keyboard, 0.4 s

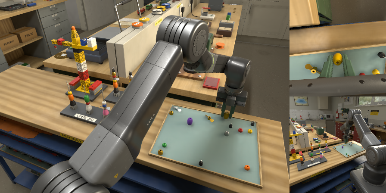R 340 593 694, 0 100 0, 92 0 -40, 21. Base. Camera 624, -2 58 82, 100 3 0

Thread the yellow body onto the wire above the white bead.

> a11 r14 x6
